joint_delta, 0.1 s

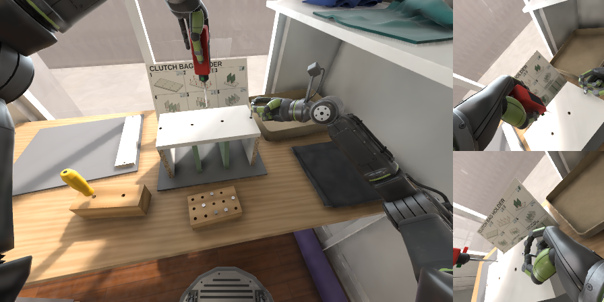R joints 51 39 -38 98 75 -49 88, 583 -77 213, 5 98 -20, 91 -13 -39, 0, tips 18 36 106, 24 50 107, 7 46 63, -10 43 56, -22 42 51. L joints 117 20 -86 68 86 -82 42, 593 66 373, -1 -3 -100, -99 15 0, 36, tips 19 -22 124, 21 -73 126, 4 -72 125, -13 -66 122, -27 -68 109. Torso joints 358. Base. Head 0 47. Camera 103 -1 526, 68 0 -74, 0 -100 0

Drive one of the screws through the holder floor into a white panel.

R497500500499501502496500t502505498i497494495m500500500r500500500l500500500 L501500500499500499499485t501467488i500519495m500511497r501504499l500500500 B500500500 E499500
